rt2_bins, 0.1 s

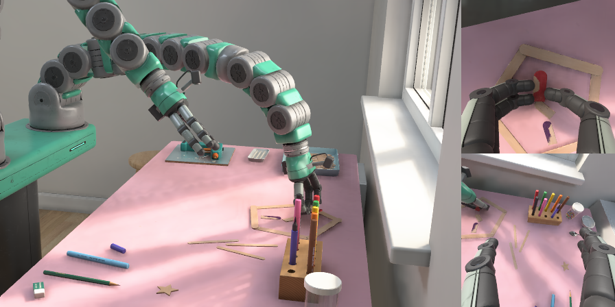R 662 -300 236, 72 -10 -69, 10 -96 24, 126, tips 0 -75 146, 12 74 147, -12 74 147. L 855 -56 24, 27 -3 -96, -20 -98 -3, 13, tips 0 17 129, 12 -13 130, -12 -13 130. Camera 956 -1428 545, -21 94 -27, 97 22 3

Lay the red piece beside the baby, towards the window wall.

0 128 128 128 128 128 128 0 128 128 128 128 128 128 128 128 128 128 128 123 126 131 127 255 128 128 128 128 128 128 128 128 128
